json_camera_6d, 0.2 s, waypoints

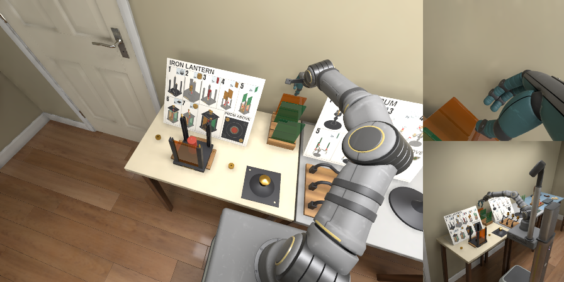R 354 -210 804, 2 48 88, 29 -84 45, 22, tips 12 22 105, 20 56 105, 6 57 105. Base. Head 16 56. Camera 748, 0 -56 -83
{"arm": {"position": [0.354, -0.210, 0.804], "rotation": [-0.957, -0.244, 0.158, 0.290, -0.844, 0.451], "gripper": 0.022, "thumb": [0.012, 0.022, 0.105], "index": [0.020, 0.056, 0.105], "middle": [0.006, 0.057, 0.105]}, "base": [0.000, 0.000, 0.000], "head": [0.280, 0.978]}

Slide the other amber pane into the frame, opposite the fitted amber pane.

{"arm": {"position": [0.361, -0.211, 0.809], "rotation": [-0.957, -0.243, 0.158, 0.289, -0.847, 0.446], "gripper": 0.022, "thumb": [0.013, 0.023, 0.105], "index": [0.020, 0.056, 0.106], "middle": [0.006, 0.057, 0.105]}, "base": [0.000, 0.000, 0.000], "head": [0.279, 0.978]}
